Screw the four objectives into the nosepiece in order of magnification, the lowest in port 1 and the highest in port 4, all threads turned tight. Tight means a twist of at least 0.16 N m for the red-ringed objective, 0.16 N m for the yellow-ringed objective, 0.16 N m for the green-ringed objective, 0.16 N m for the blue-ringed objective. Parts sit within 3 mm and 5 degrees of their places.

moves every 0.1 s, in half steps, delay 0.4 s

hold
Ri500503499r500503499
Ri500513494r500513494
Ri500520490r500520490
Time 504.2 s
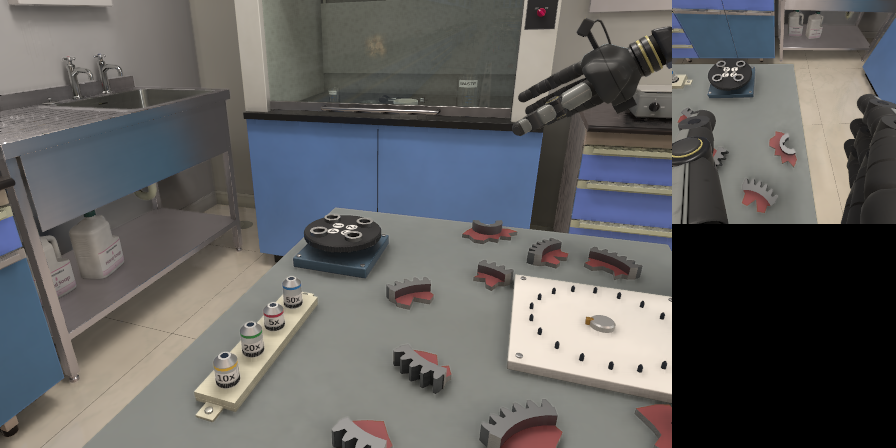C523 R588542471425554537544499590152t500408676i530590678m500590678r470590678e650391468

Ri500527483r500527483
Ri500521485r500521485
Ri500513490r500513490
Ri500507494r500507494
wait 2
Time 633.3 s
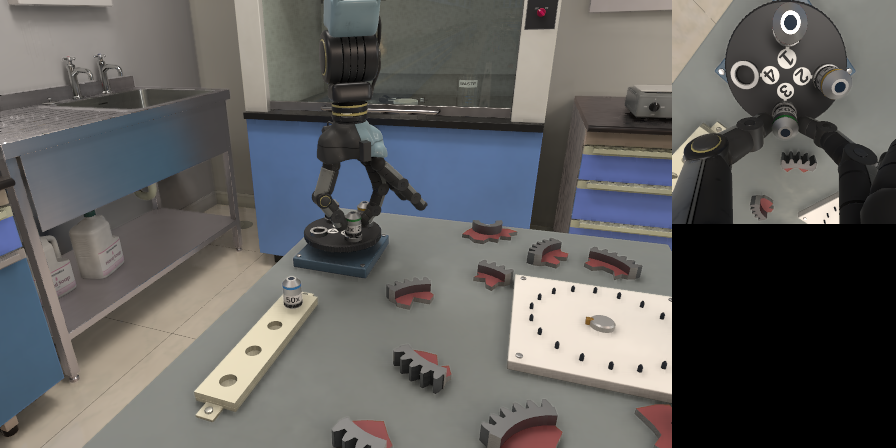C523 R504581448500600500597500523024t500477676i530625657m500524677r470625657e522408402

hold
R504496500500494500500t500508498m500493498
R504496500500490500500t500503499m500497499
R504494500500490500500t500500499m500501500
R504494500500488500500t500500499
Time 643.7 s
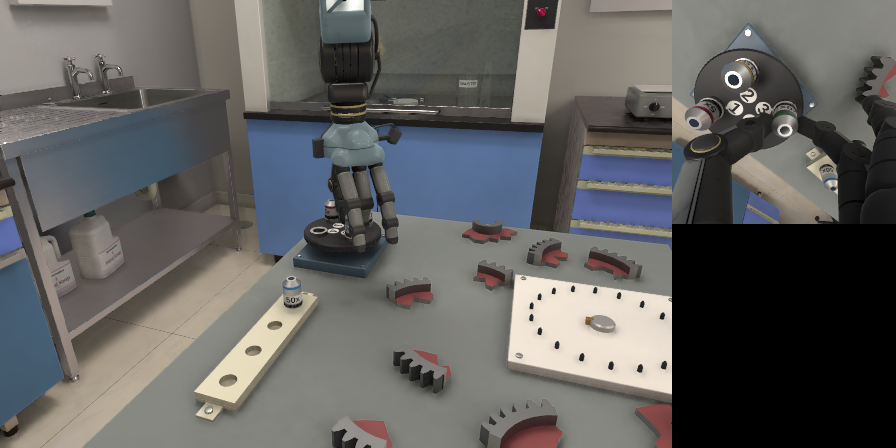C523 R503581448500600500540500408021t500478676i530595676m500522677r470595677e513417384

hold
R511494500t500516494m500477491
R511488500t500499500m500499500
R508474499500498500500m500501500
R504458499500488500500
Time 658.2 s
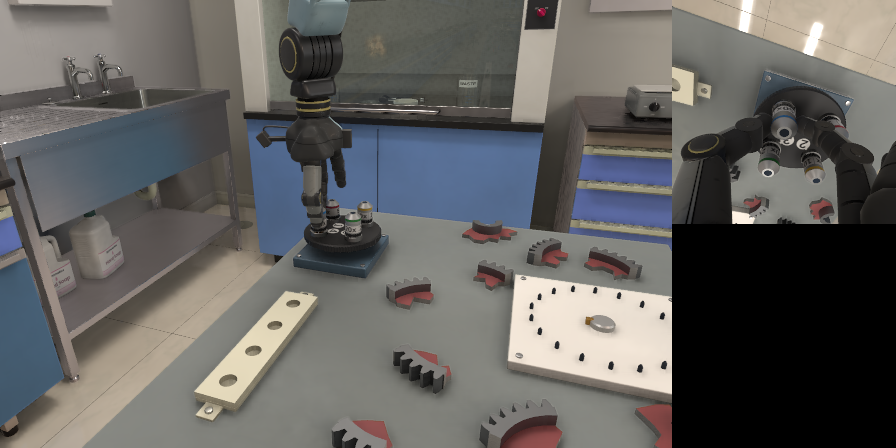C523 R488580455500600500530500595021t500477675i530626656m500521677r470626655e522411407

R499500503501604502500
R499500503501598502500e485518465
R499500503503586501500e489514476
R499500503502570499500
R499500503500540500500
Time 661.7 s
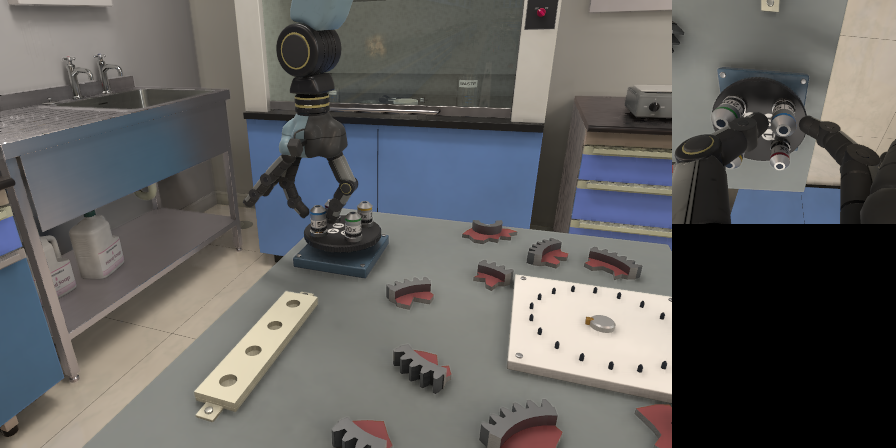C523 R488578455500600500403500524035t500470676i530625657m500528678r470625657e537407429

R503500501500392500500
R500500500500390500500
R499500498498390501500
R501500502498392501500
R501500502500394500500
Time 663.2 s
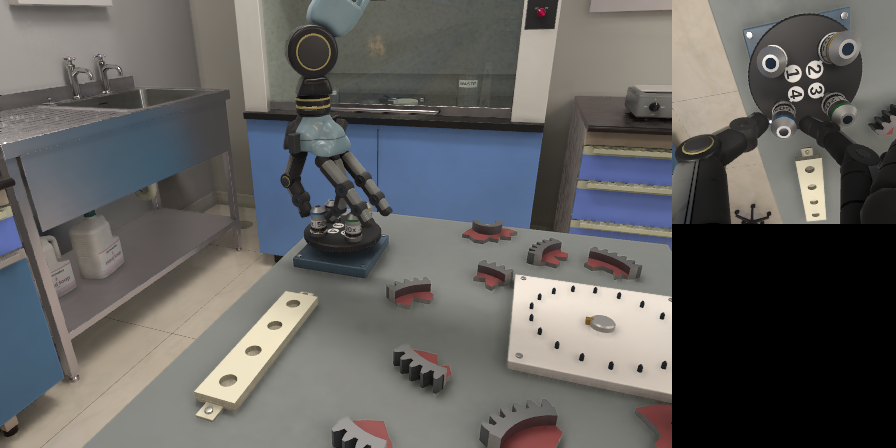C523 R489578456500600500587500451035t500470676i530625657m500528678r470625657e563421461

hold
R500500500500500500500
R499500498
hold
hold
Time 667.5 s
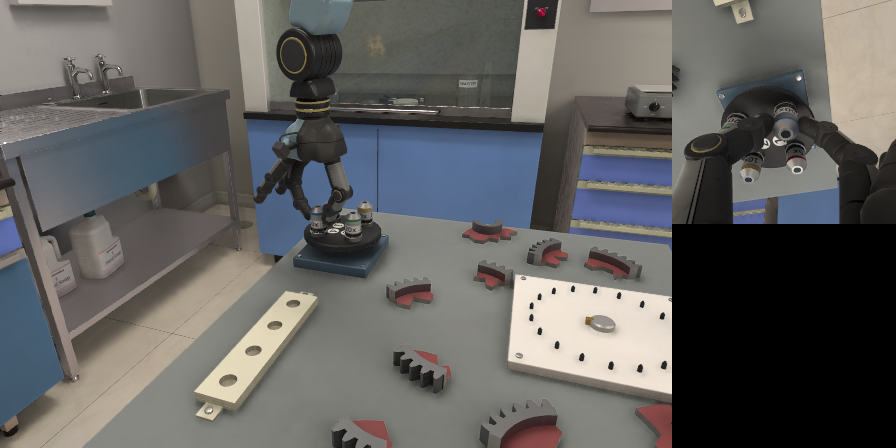C523 R488579454500600500434500575024t500478676i530625657m500525677r470625657e530409421

R501496504501608502500
R501498504501608502500
R501498504502608499500
R503498503502608499500
R503498501502608499500
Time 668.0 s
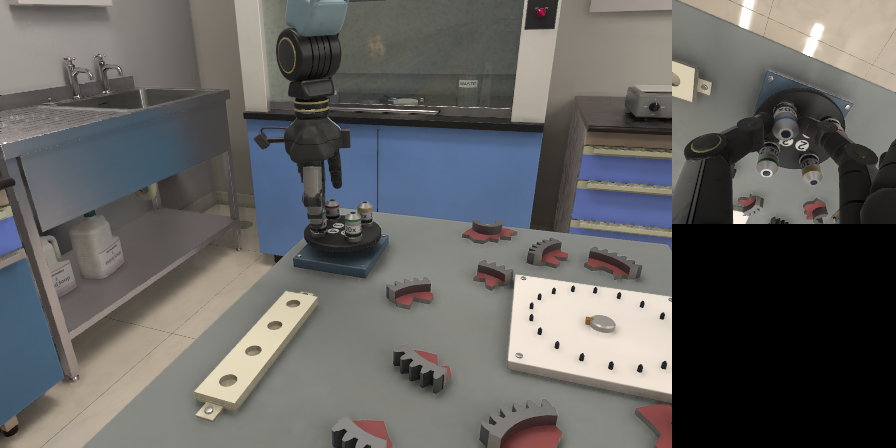C523 R488580454500600500525500597024t500477676i530625657m500524677r470625657e523411409

R505498502503606501500
R505498502503600501500e485514467
R504498500500586500500
R504498500500564500500
R504498499500532500500
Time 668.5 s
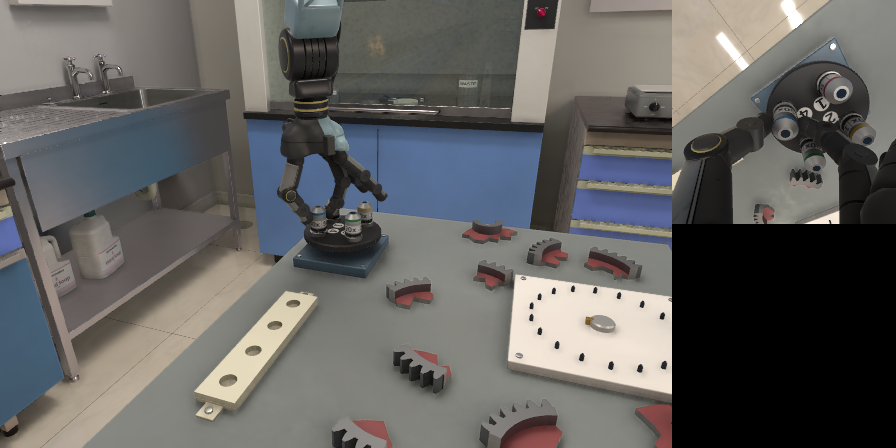C523 R487580455500600500594500534024t500477676i530625657m500524677r470625657e517416396

hold
hold
R504496499500496500500t500508498m500493498
R504496499500492500500t500503499m500497499
R504494499499490498500t500500499m500501500
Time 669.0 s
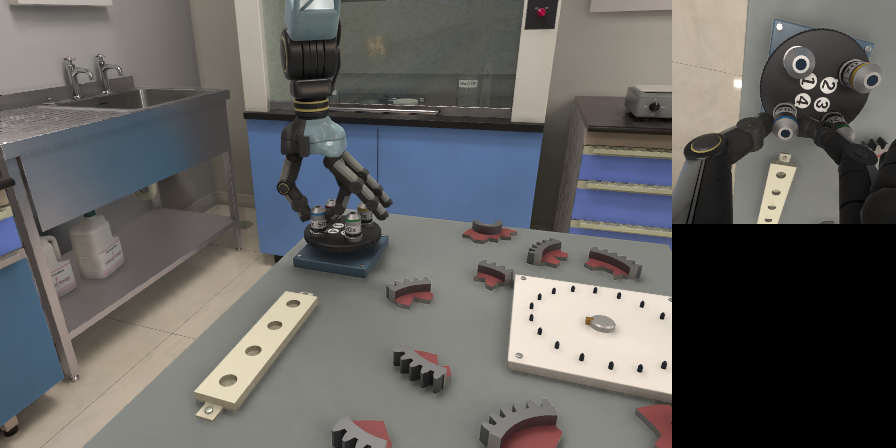C523 R487580455499600500598500478024t500477676i530625657m500524677r470625657e515418392

R504494499499488498500t500499500
R502496499500480500500m500501500
R502498499500466500500t500500499m500501500
R502496499499438498500t500499500m500503500
R501496497499412498500t500497499m500503500
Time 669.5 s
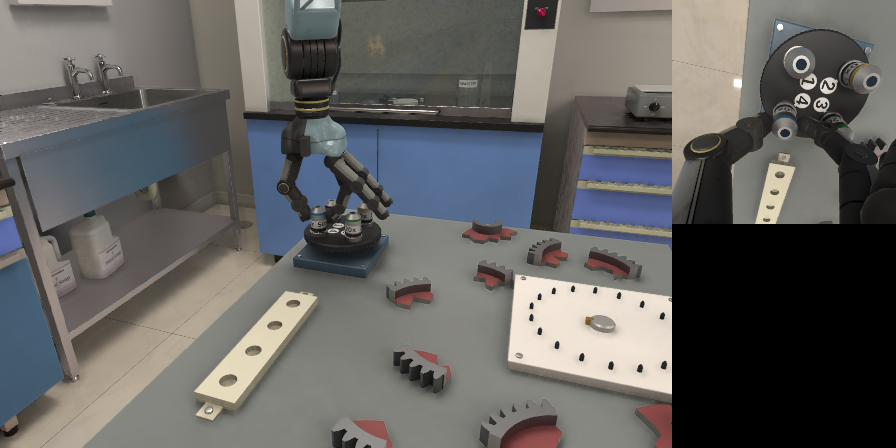C523 R488579455500600500598500481026t500476677i530625657m500525677r470625657e515418392

R500496500497396499500m500502500
R500498500497392499500m500499500
R501498502498392501500t500499500
R501500497498392501500t500497500m500499500
R502500499498390501500t500498500m500501500
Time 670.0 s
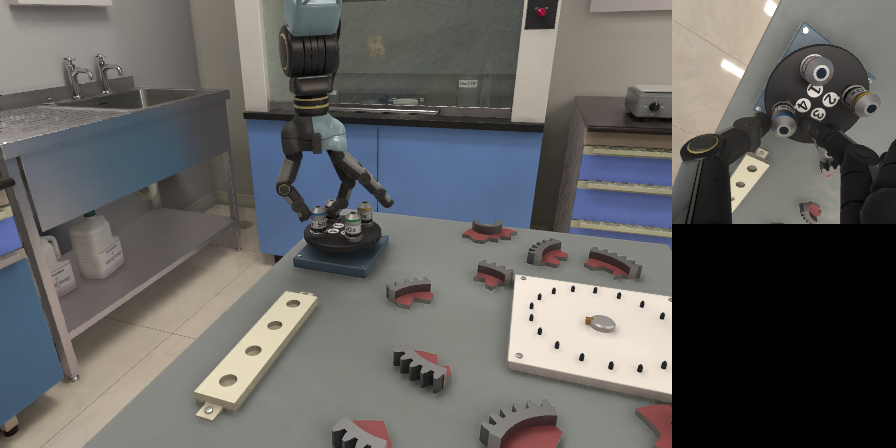C523 R488578455500600500594500533032t500472676i530625657m500528677r470625657e519413400

R498498501499390498500m500501501
R500500500499392498500
R499500498497392499500
R502500499498392501500
R501498502498392501500
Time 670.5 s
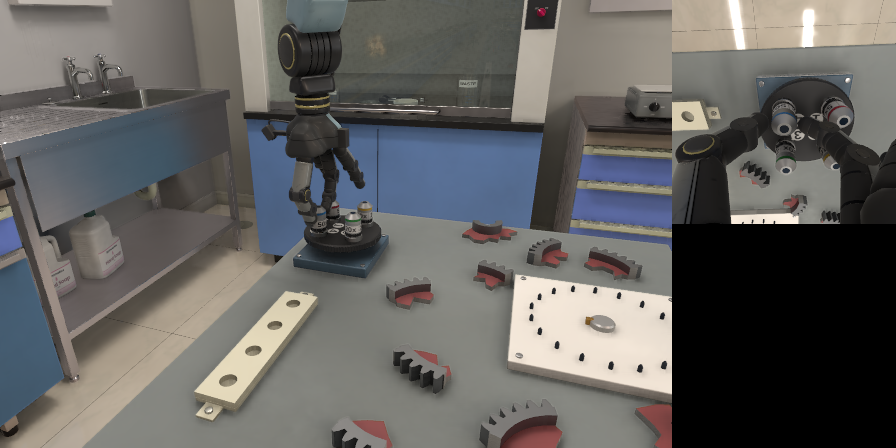C523 R488578455500600500525500597034t500470676i530625657m500527677r470625657e526409412

R502500499498392501500
R500500500497392499500
R500500500499392498500
R500500500500392500500
R499500498498392501500
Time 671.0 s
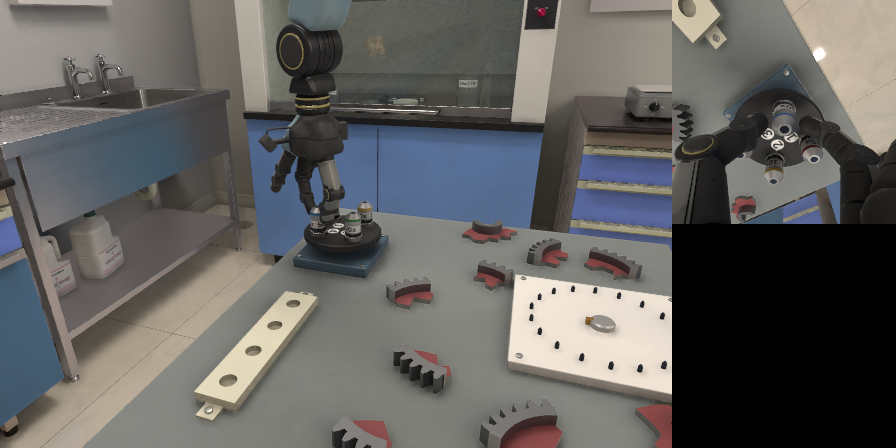C523 R488578455500600500434500575035t500469676i530625657m500528678r470625657e533407424

R500500500498392501500
R501500502498392501500
R502500499500392500500
R502500499500392500500
R499500498500392500500
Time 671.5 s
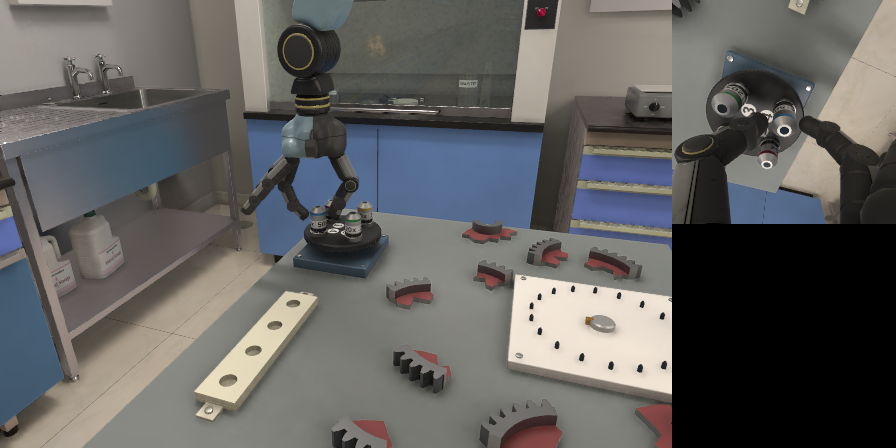C523 R488578455500600500401500487035t500469676i530625657m500528678r470625657e541408435

R500500500499392498500
R500500500498392501500
R500500500498394501500
R502500499500396500500
R500502500500398500500
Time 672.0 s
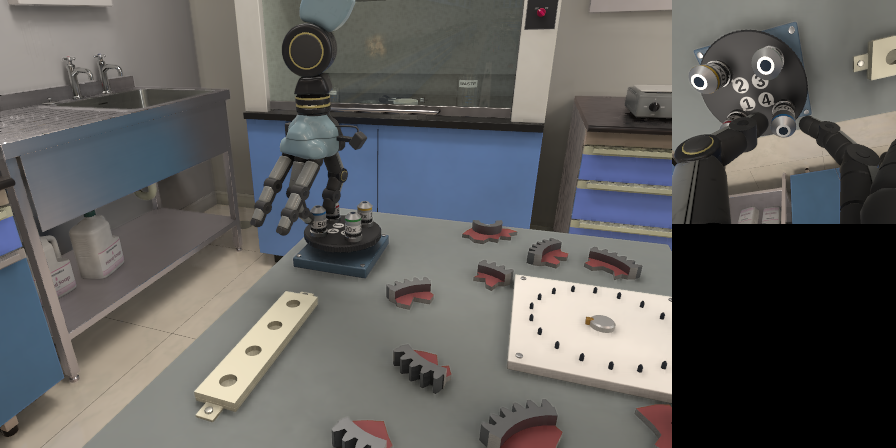C523 R488578455500600500456500410035t500469676i530625657m500528678r470625657e549411446

R500504500500400500500
R500504500498402501500
R500504500498404501500e533530535
R502504499500410500500e545542545
R501506497500418500500e542546542
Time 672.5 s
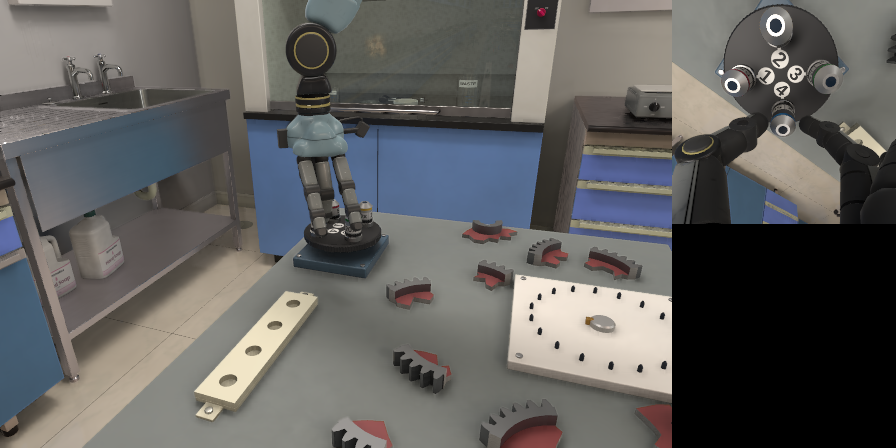C523 R489578456500600500547500412035t500469676i530625657m500528678r470625657e558417457

R500504500500436500500
R500502500501458502500
R499500496501478502500
hold
hold
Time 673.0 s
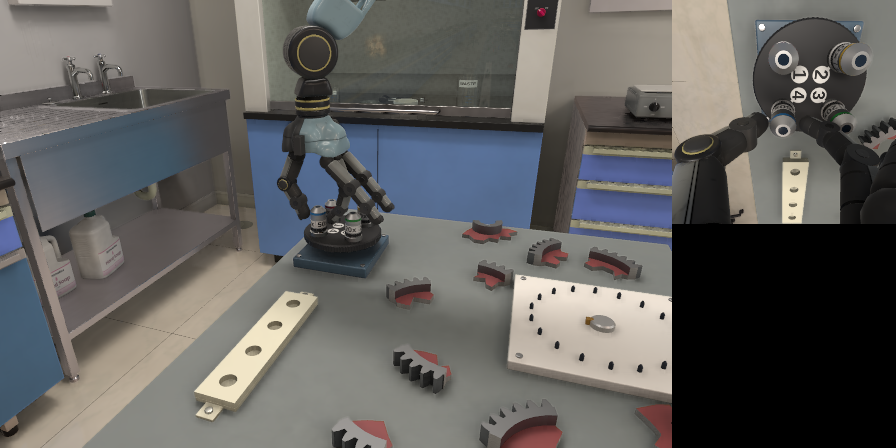C523 R489579456500600500594500467035t500469676i530625657m500528678r470625657e567425465

hold
hold
R500500500
Rt500506500m500495500
Rt500509499m500492498
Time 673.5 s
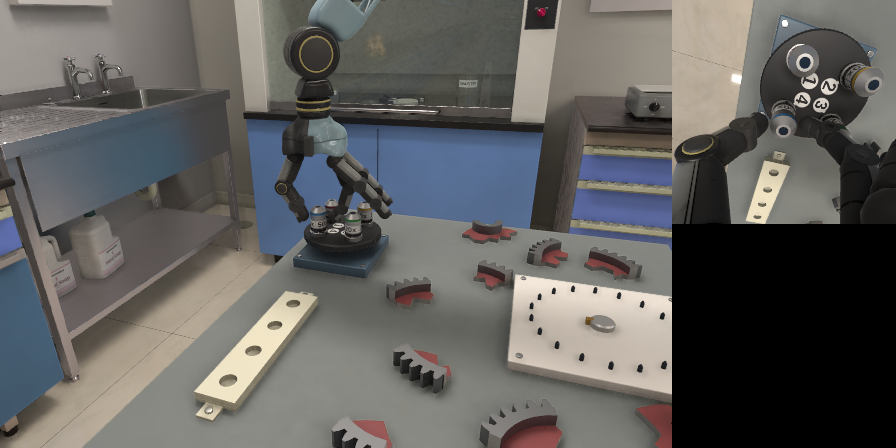C523 R489579456500600500599500487035t500469676i530625657m500528678r470625657e568426466

Rt500510499m500492498
Rt500510499m500492498
Rm500492498
Rt500510498
Rm500492497
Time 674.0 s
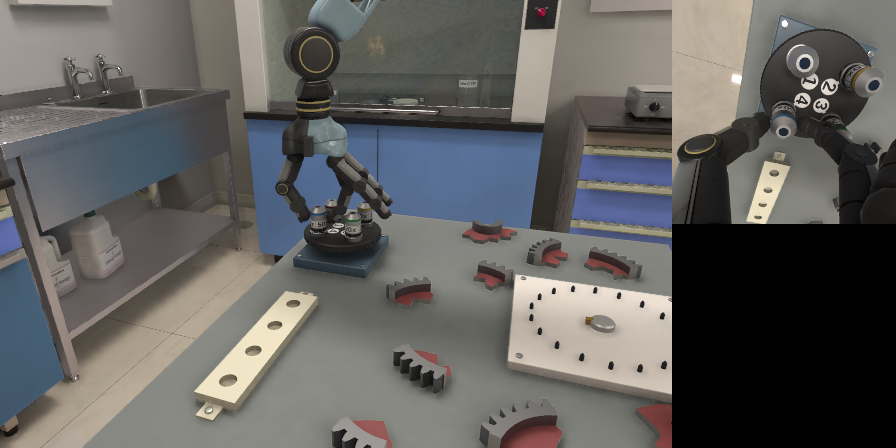C523 R489579456500600500599500486026t500474676i530625657m500523678r470625657e568426466

Rt500510497
hold
Rm500491497
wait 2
R504500499499528498500
R504500499499556498500
R504500499499580498500e457462461
R504500499500592500500
R502500499500598500500
R504500499500602500500
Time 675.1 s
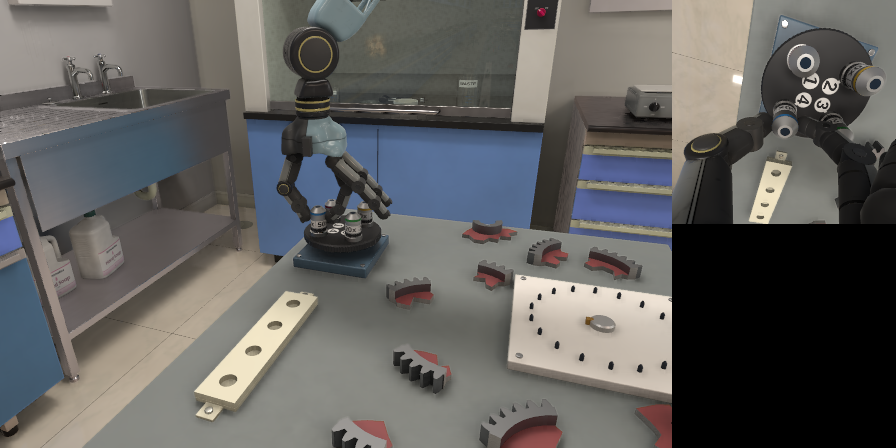C523 R488579456500600500598500480024t500477677i530625657m500524678r470625657e567425466

R504500500499604498500
R504500499499604498500
R504500499499606498500
R504500499499610498500
R504500499499612498500
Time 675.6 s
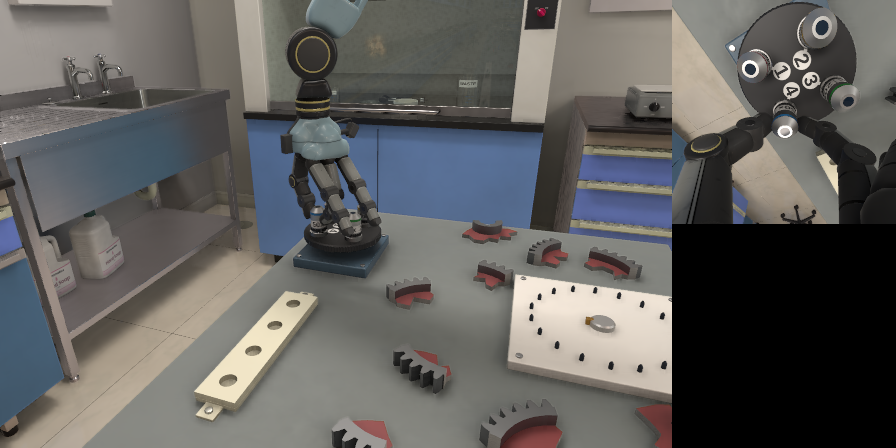C523 R488579456499600500546500411024t500477677i530625657m500524678r470625657e556416454

R503500497502614499500
R501498497502616499500
R501498497500618500500
R501500497500618500500
R501498497500618500500
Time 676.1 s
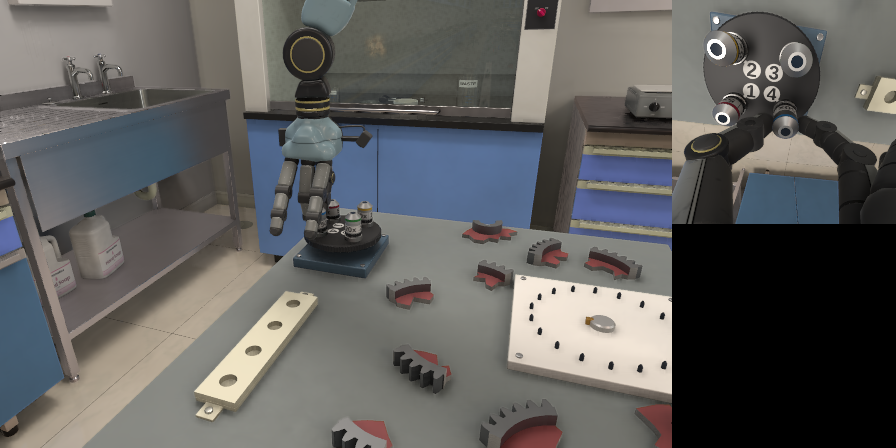C523 R488579456500600500454499411024t500477676i530625657m500524678r470625657e547411444

R499498498502618499500
R499500498502618499500
R499498498502616499500
R497498499501616502500
R498498501503616501500
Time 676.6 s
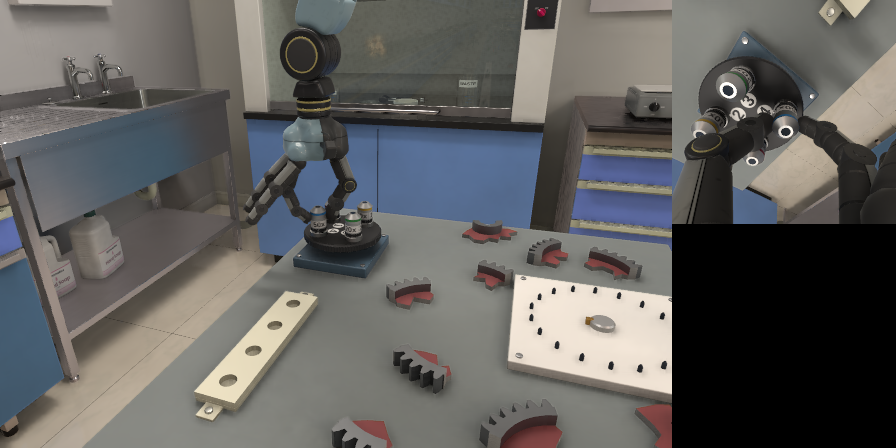C523 R489579456500600499400500496024t500477676i530625657m500524678r470625657e538409432

R498498501503616501500
R498498501502616499500
R498498501500616500500
R499498503503616501500
R499498503503616501500
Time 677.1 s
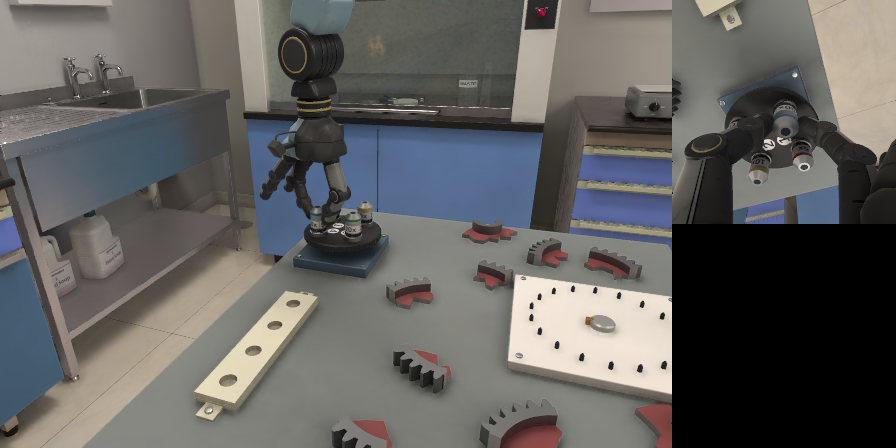C523 R489579455500600500446500584024t500477677i530625657m500524678r470625657e530409420

R499498503503616501500
R499498503502614499500
R501498502502608499500
R501498502503604501500
R501498504503602501500
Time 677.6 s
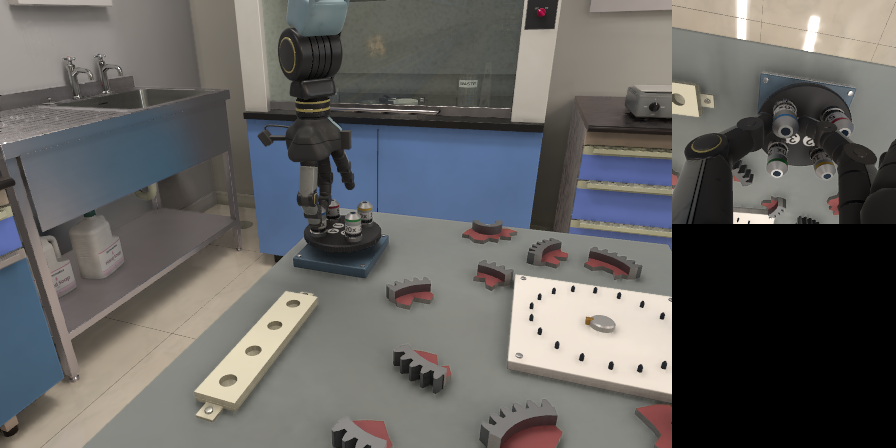C523 R488580454500600500545501589024t500477677i530625657m500524678r470625657e522412407

R503498503502594499500
R503498501502582499500
R503498501502558499500
R503498501500528500500
hold
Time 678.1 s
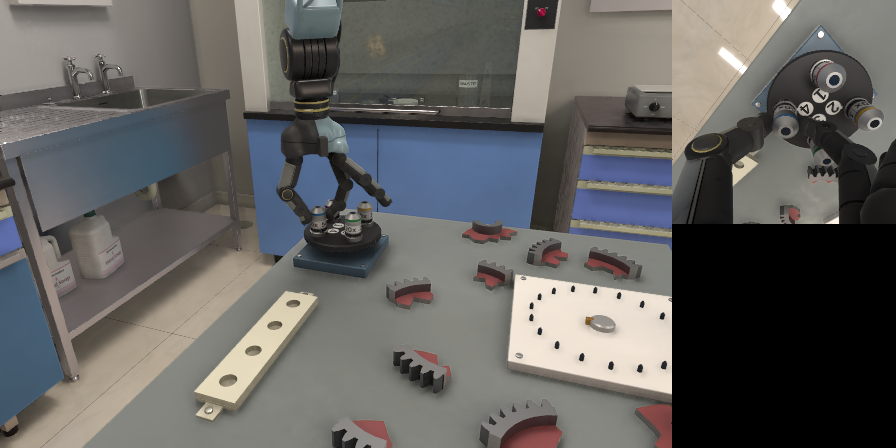C523 R487580454500600500599500515024t500477677i530625657m500524678r470625657e516417394

R504498500500500500500
hold
R504498500500496500500t500505499m500495499
R504496500500494500500t500501500m500500501
R504496500500492500500t500499500m500501500
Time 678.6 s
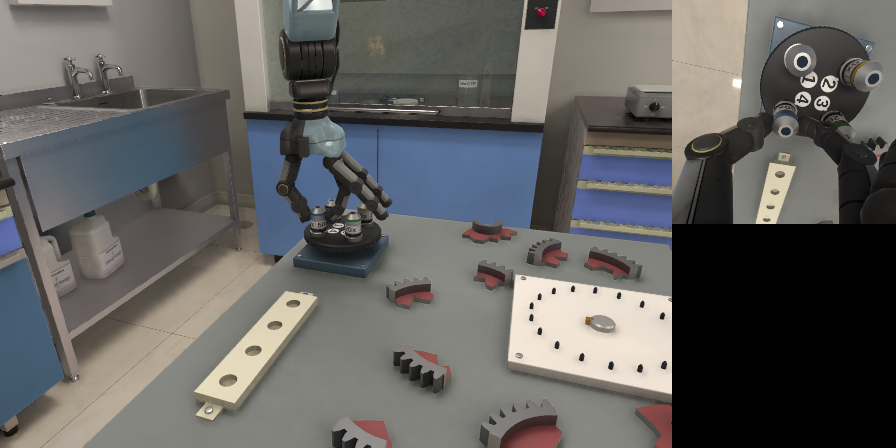C523 R487580454500600500598500480024t500477677i530625657m500524678r470625657e514419390

R503496501500490500500
R502498499500484500500t500500499m500501499
R502498499499474498500t500500499m500502499
R502498499499454498500t500496499m500505500
R500496500499426498500t500493499
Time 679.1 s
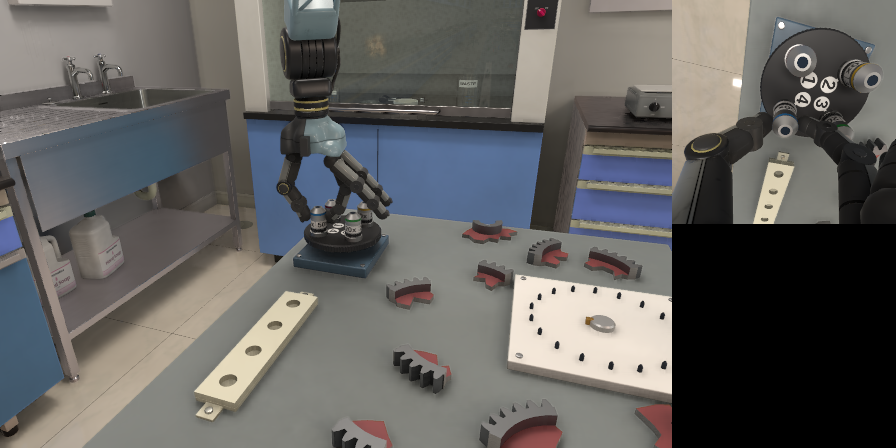C523 R488579454500600500599500483027t500475677i530625657m500525678r470625657e515418391

R500496500498406501500m500502501
R500496500498398501500t500497499m500499500
R503498501497396499500t500500499
R500498500499392498500t500501500m500499500
R499500498499390498500
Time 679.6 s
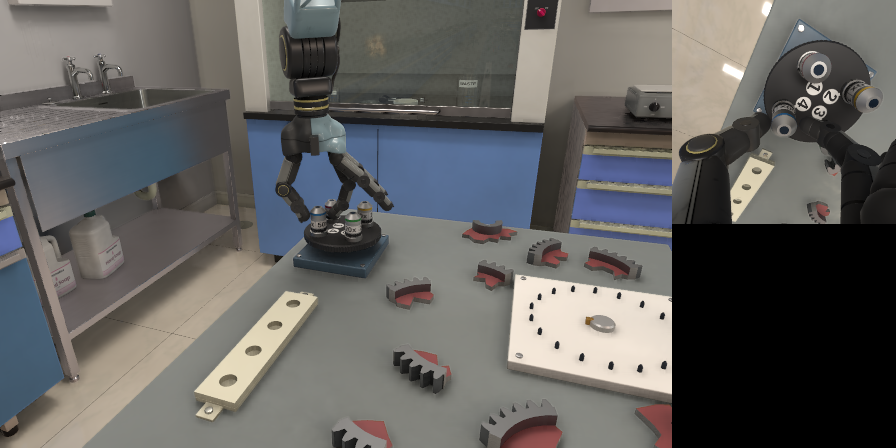C523 R488579454500600500597500526036t500470676i530625657m500530678r470625657e518414397

R499500498497390499500
R500500500498390501500
R501500502498390501500
R503500501497390499500
R500500500497390499500
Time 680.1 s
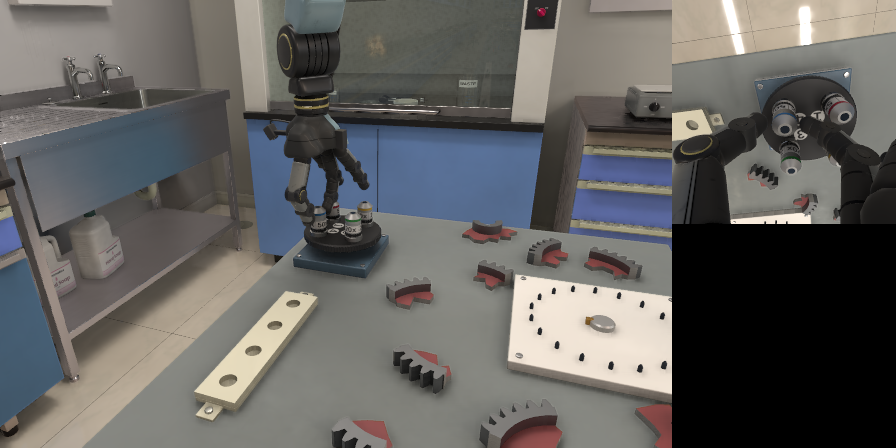C523 R488578454501600500534499594036t500469676i530625657m500529678r470625657e524410409

R500500500497390499500
R500500500498392501500
R500498500500392500500
R502500499500390500500
R500500500498390501500
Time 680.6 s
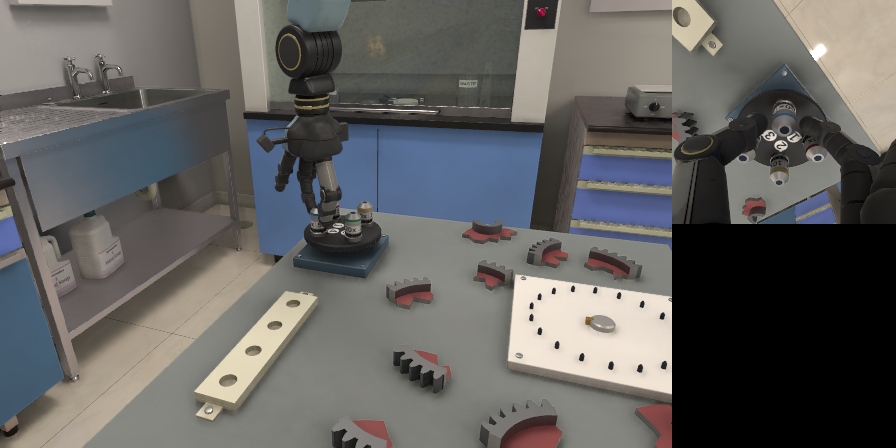C523 R488578455500600500440500580036t500469676i530625657m500529678r470625657e531408422

R501500502497390499500
R501500502499390498500
R501500497500390500500
R501500497498392501500
R500502500498392501500
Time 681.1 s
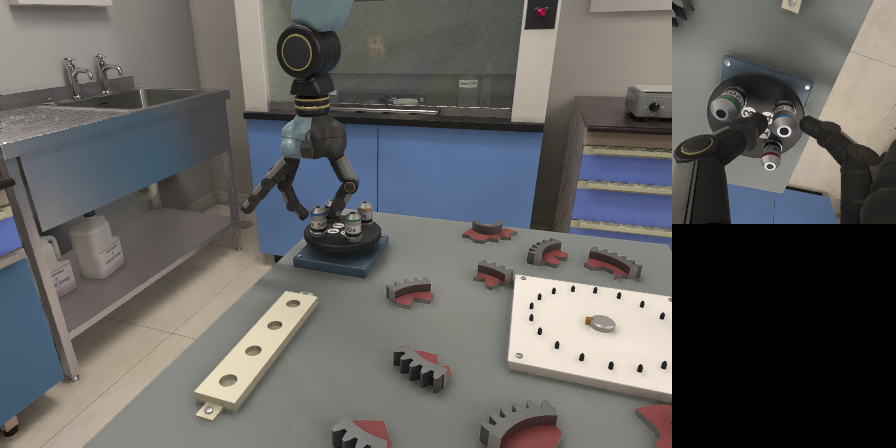C523 R488578455500600500400500494036t500469676i530625657m500529678r470625657e539408434

R501504502498390501500
R500506500500390500500
R500504500500394500500
R499504498500410500500
R500504500498430501500
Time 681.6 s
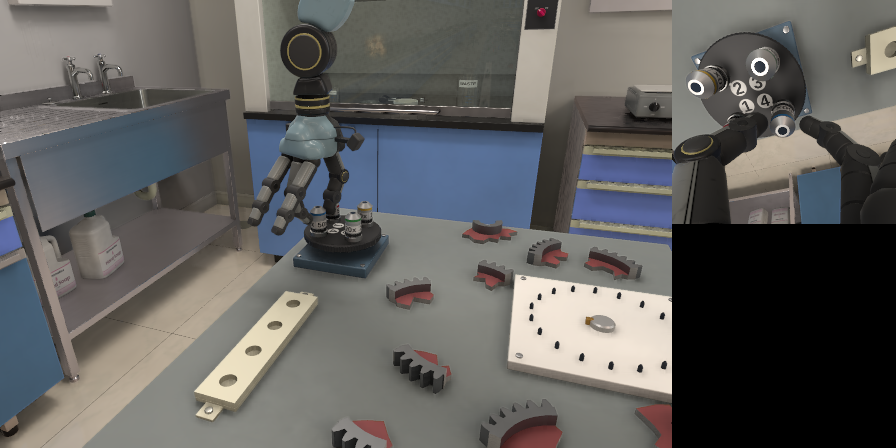C523 R488578455500600500442500418036t500469676i530625657m500529678r470625657e546410443

R500502500498456501500
R500502500500476500500
hold
R499500498
hold
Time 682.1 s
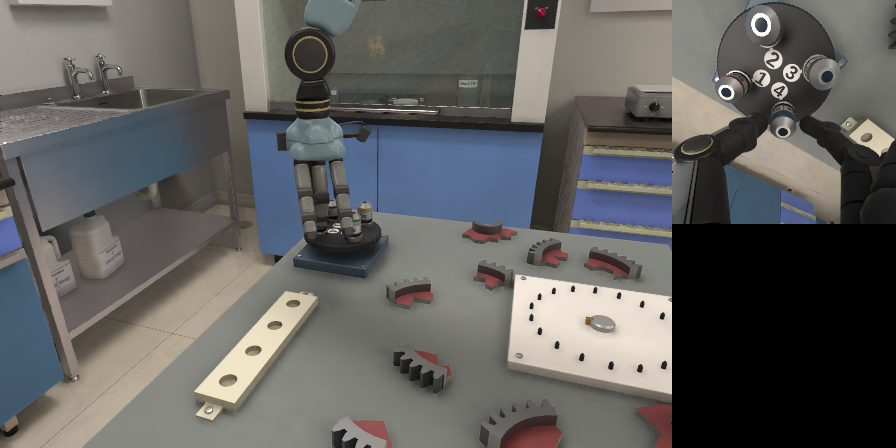C523 R488579456500600500528500404036t500469676i530625657m500529678r470625657e555416453

hold
Rt500505502m500497501
Rt500509499m500492498
Rt500510499m500492498
Rt500511497m500492497
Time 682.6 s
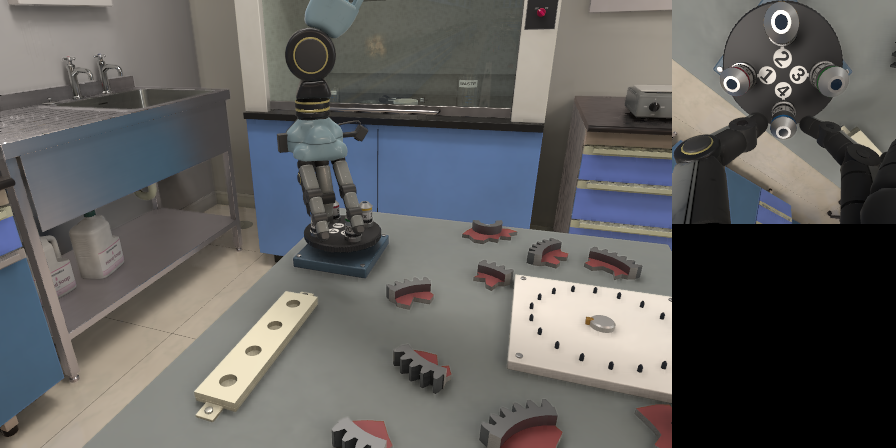C523 R488579456500600500534500406036t500469676i530625657m500528678r470625657e555416453

Rt500511497m500492497
Rt500511497
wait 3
R501498497500528500500
R501498497500558500500
R503500497500584500500
R500498496500600500500
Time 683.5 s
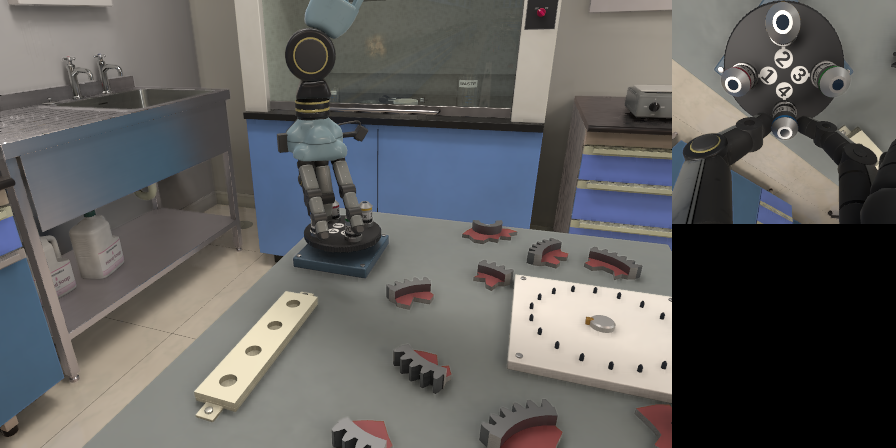C523 R488579456500600500534500406024t500476676i530625657m500524677r470625657e555416454

R500498496500608500500
R500498496500610500500
R500498496500610500500
R500498496500610500500
R499498496500608500500
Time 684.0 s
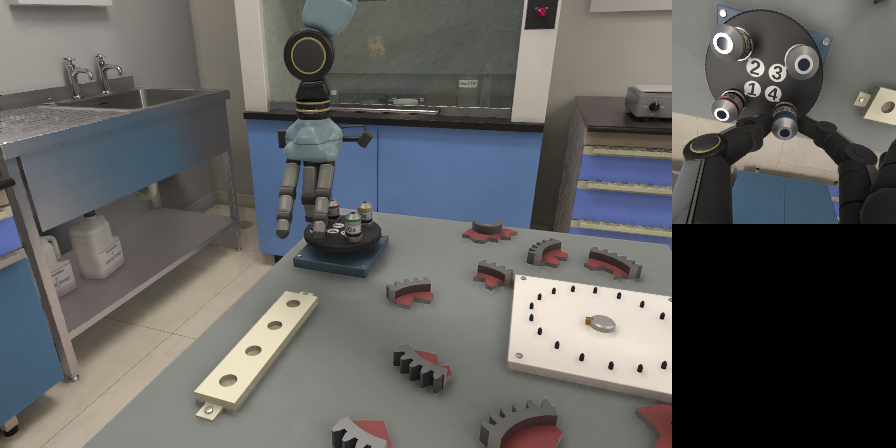C523 R488580456500600500472500404024t500476676i530625657m500524677r470625657e550413448

R499498496502608499500
R499498496502610499500
R497498497500610500500
R497498497500610500500
R497498499502610499500
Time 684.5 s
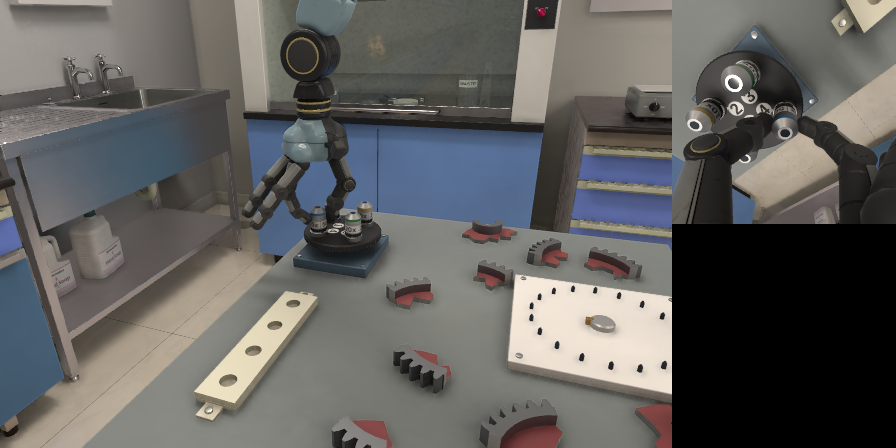C523 R489580455500600500403500478024t500477676i530625657m500524677r470625657e540409435

R497498499503610501500
R497498499503608501500
R497498499501608502500
R498498501502610499500
R498498501502610499500
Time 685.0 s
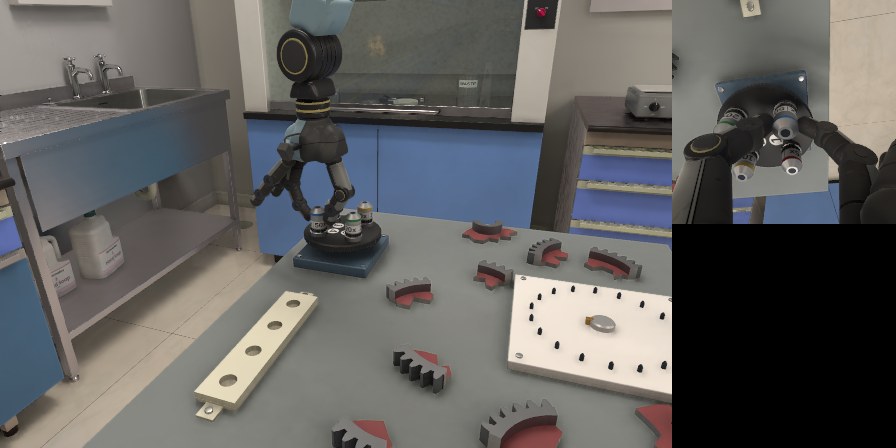C523 R488580455500600500427500568024t500477676i530625657m500524677r470625657e532409423

R498498501503608501500
R498498501503606501500
R499498503503606501500
R500498500503608501500
R501498502503608501500
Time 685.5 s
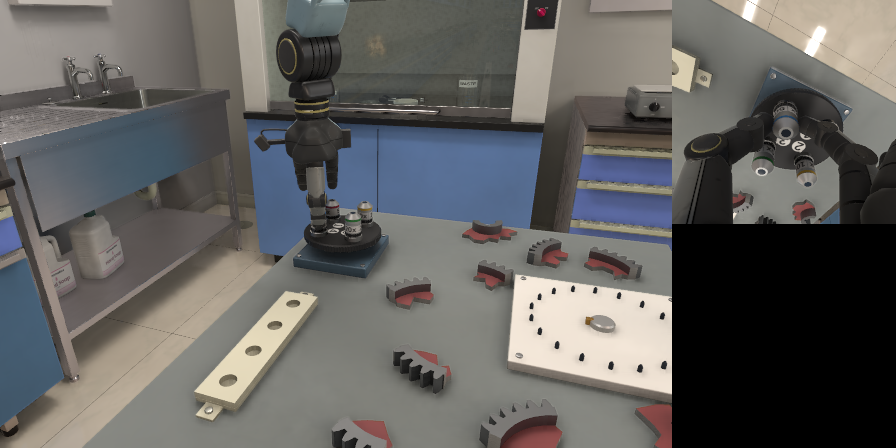C523 R488580454500600500515500599024t500477676i530625657m500525677r470625657e524411411

R501498502500606500500
R501498502500602500500
R503498501503600501500
R502498499503598501500
R502498499502590499500
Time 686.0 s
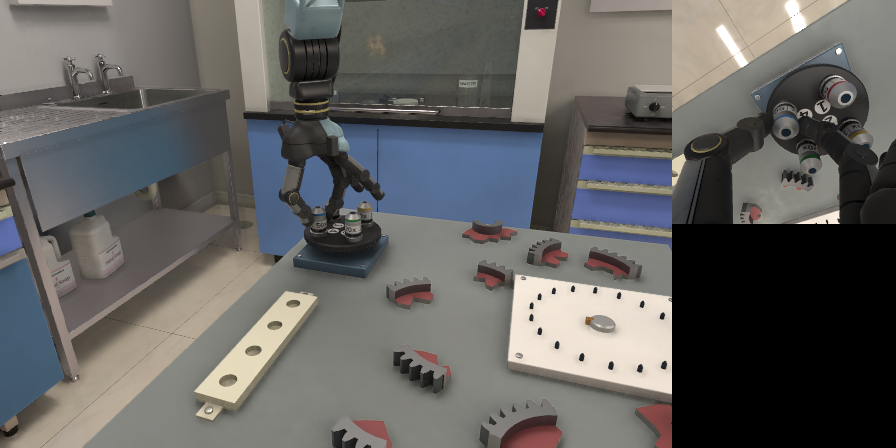C523 R488580454500600500585500552024t500477676i530625657m500525677r470625657e519414401

R503498501500578500500
R504500500500552500500
R504500500
R504500500500504500500
hold
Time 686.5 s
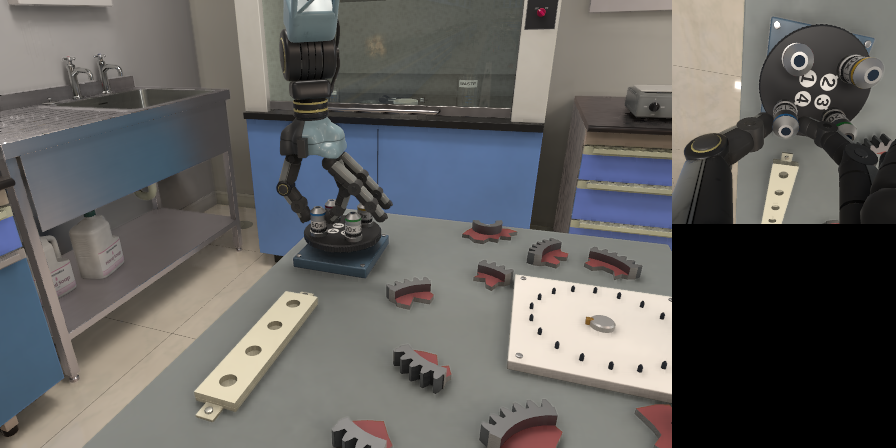C523 R487580454500600500593500463024t500477676i530625657m500524677r470625657e513421388

Rt500502499m500500501
Rt500514495i500496504m500482494r500496504
Rt500525489i500493506m500466485r500494505
Rt500532484i500493506m500457477r500493506
Ri500492506r500492506
Ri500492506m500457477r500492506
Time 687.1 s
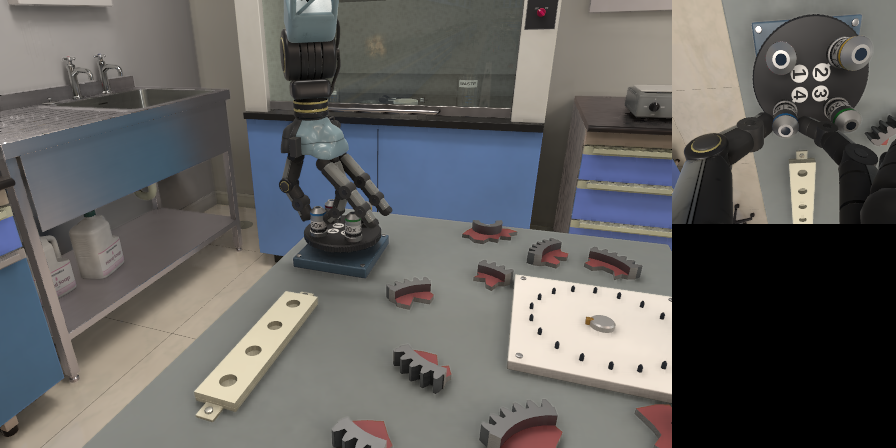C523 R487580454499600500589500454025t500477676i530625657m500525678r470625657e513421387

Ri500492506r500492506
Rt500531485i500492505r500492505
Ri500492505r500492505
Ri500503498r500503498
Ri500516488r500516488
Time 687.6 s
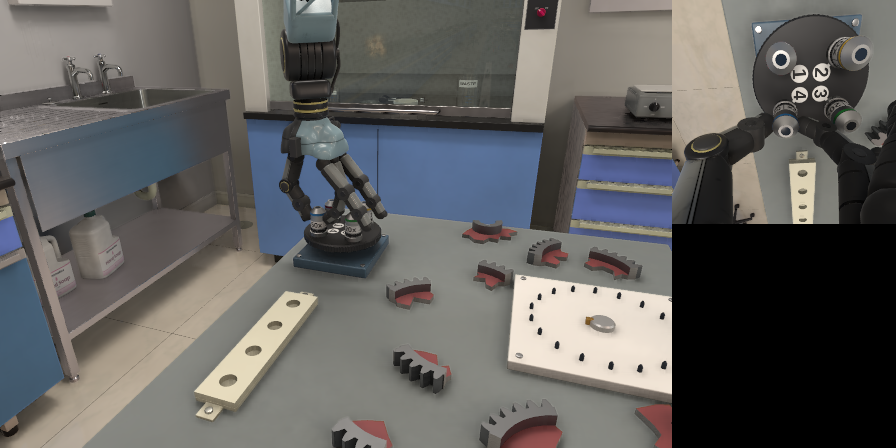C523 R487580454500600500589500454022t500478676i530613666m500523677r470613666e513421387

Rr500516488
Ri500513489r500513489
hold
hold
hold
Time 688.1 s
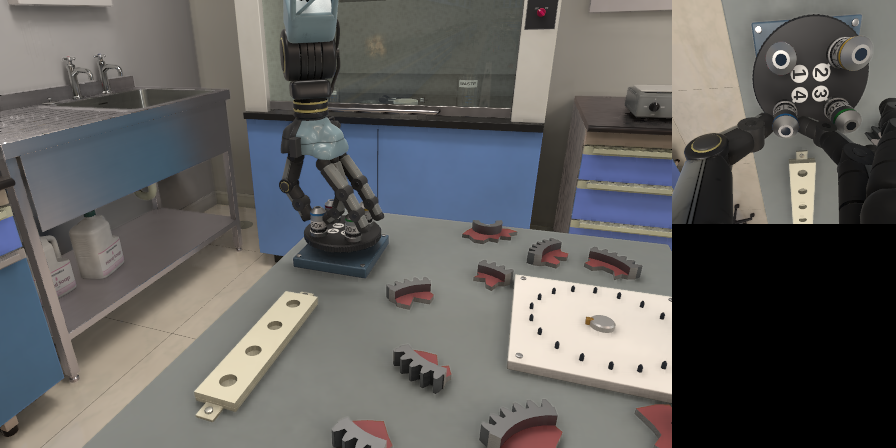C523 R487580454500600500589500454022t500478676i530616664m500523677r470617663e513421387

Ri500501499
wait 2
R504500500500520500500
R505500502502542499500
R507500502502554499500
R507500502500552500500
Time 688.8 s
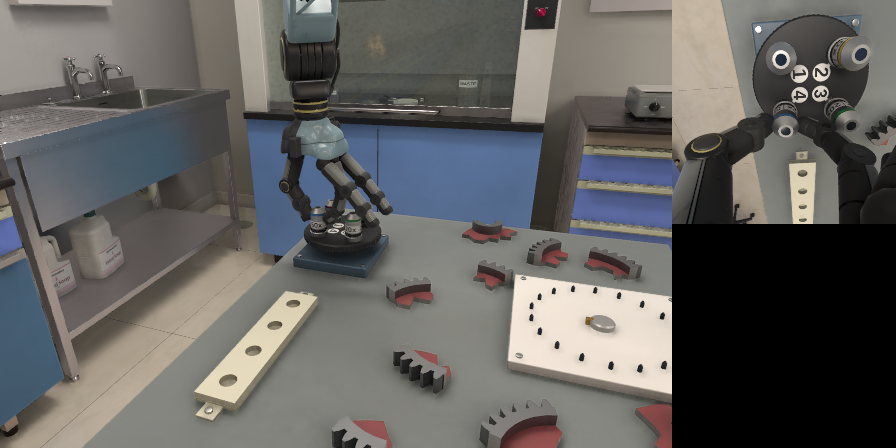C523 R487580454500600500589500454022t500478676i530626655m500523677r470626655e513421387

R507500502500534500500
R509500501500514500500
hold
R510500503
R510498503t500524490m500467485
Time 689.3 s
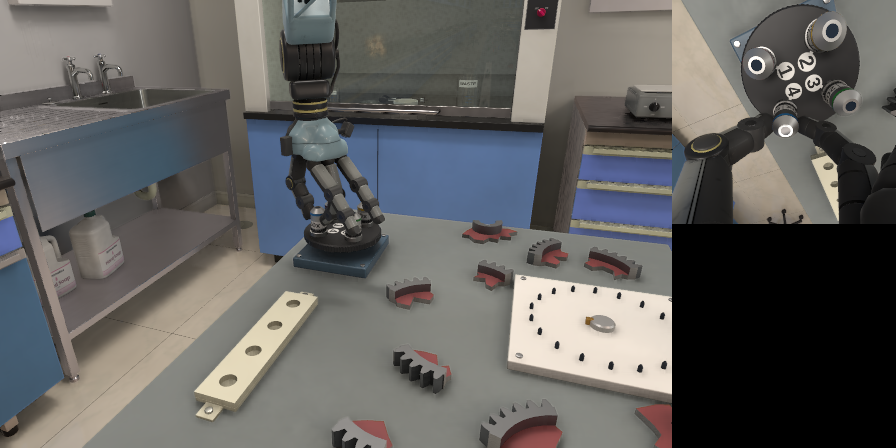C523 R487580454500600500565500424021t500478676i530626655m500523677r470626655e511424383

R510496503t500508497m500488496
R510490503t500499500m500499500
R510476503m500501500
R507460502
R504440499t500501499m500500499
R504426494500494500500t500497500m500503500
